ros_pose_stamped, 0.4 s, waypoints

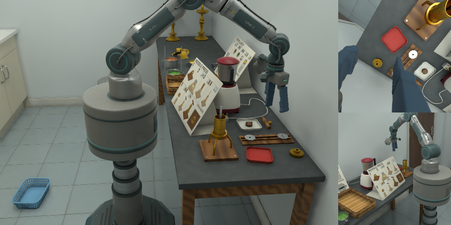R 635 -211 252, -1 0 -100, -37 93 0, 72. Base. Camera 152 -1390 825, 5 89 -45, 100 -6 -1
pose: {position: {x: 0.6353, y: -0.2105, z: 0.2516}, orientation: {x: 0.188, y: -0.982, z: -0.002, w: 0.002}}
gripper: {position: 0.0722}
base: {forward: 0.0000, left: 0.0000, turn_left: 0.000}

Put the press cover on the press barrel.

pose: {position: {x: 0.6352, y: -0.2097, z: 0.2519}, orientation: {x: 0.188, y: -0.982, z: -0.002, w: 0.002}}
base: {forward: 0.0144, left: -0.0530, turn_left: 0.115}
